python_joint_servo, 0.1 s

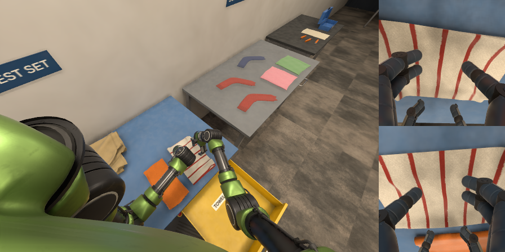R joints -32 18 73 26 -58 149, 509 119 859, -11 7 -99, -52 -86 0, 54, tips 0 -36 146, 12 35 146, -12 35 147. L joints -18 -16 111 -38 -80 -98, 408 179 859, 11 -7 -99, 51 86 0, 54, tips 0 36 146, 12 -35 147, -12 -35 147. Torso joints 718. Base. Head 20 55. Camera 101 26 1713, 54 20 -82, 34 -94 0
right.servo_j([-0.565, 0.306, 1.278, 0.459, -1.020, 2.595])
right.gripper.move(0.054)
right.move_thumb(0.000, -0.036, 0.146)
right.move_index(0.012, 0.035, 0.146)
right.move_middle(-0.012, 0.035, 0.147)
left.servo_j([-0.322, -0.277, 1.934, -0.664, -1.397, -1.710])
left.gripper.move(0.054)
left.move_thumb(0.000, 0.036, 0.146)
left.move_index(0.012, -0.035, 0.147)
left.move_middle(-0.012, -0.035, 0.147)
torso.move(0.718)
base.move(0.000, 0.000, 0.000)
head.move(0.349, 0.959)

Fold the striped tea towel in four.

right.servo_j([-0.568, 0.304, 1.249, 0.457, -0.987, 2.581])
right.gripper.move(0.055)
right.move_thumb(0.000, -0.037, 0.146)
right.move_middle(-0.012, 0.036, 0.147)
left.servo_j([-0.325, -0.272, 1.900, -0.667, -1.381, -1.693])
left.gripper.move(0.055)
left.move_thumb(0.000, 0.037, 0.146)
